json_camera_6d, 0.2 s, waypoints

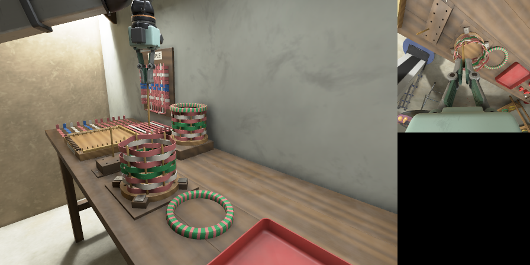R -150 -158 598, -1 96 28, 98 6 -19, 5. Base. Camera 327, 0 -96 -28
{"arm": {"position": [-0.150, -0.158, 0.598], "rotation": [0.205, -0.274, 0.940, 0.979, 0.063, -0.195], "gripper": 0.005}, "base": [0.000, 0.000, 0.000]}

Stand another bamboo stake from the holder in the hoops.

{"arm": {"position": [-0.105, -0.143, 0.548], "rotation": [0.205, -0.270, 0.941, 0.979, 0.059, -0.196], "gripper": 0.000}, "base": [0.000, 0.000, 0.000]}
